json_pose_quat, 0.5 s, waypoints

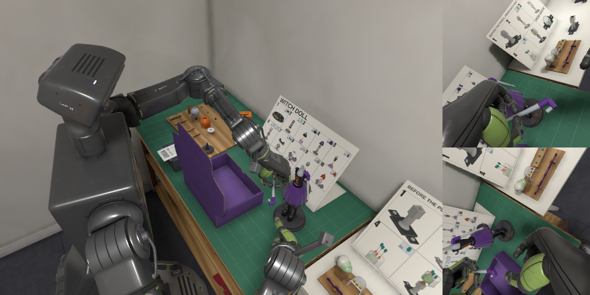R 436 -196 266, 18 95 -24, 46 -30 -84, 14, tips 15 26 125, 15 67 126, 7 44 74, -10 40 66, -21 39 59. L 490 -52 243, -5 -1 -100, -94 35 4, 0, tips 18 -35 106, 19 -53 108, 7 -44 64, -10 -42 57, -22 -41 52. Base. Camera 142 -552 954, 24 70 -68, 94 -33 -1
{"right": {"position": [0.436, -0.196, 0.266], "rotation": [0.577, -0.776, -0.135, -0.218], "gripper": 0.014, "thumb": [0.015, 0.026, 0.125], "index": [0.015, 0.067, 0.126], "middle": [0.007, 0.044, 0.074], "ring": [-0.010, 0.040, 0.066], "little": [-0.021, 0.039, 0.059]}, "left": {"position": [0.490, -0.052, 0.243], "rotation": [0.022, 0.571, -0.821, -0.008], "gripper": 0.000, "thumb": [0.018, -0.035, 0.106], "index": [0.019, -0.053, 0.108], "middle": [0.007, -0.044, 0.064], "ring": [-0.010, -0.042, 0.057], "little": [-0.022, -0.041, 0.052]}, "base": [0.000, 0.000, 0.000]}

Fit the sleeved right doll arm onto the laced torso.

{"right": {"position": [0.431, -0.201, 0.264], "rotation": [0.652, -0.744, 0.012, -0.146], "index": [0.015, 0.067, 0.125], "middle": [0.007, 0.043, 0.073], "little": [-0.021, 0.039, 0.060]}, "left": {"position": [0.490, -0.076, 0.249], "rotation": [0.025, 0.564, -0.826, -0.001], "thumb": [0.018, -0.039, 0.104], "index": [0.019, -0.050, 0.106], "ring": [-0.011, -0.042, 0.057], "little": [-0.021, -0.040, 0.053]}}
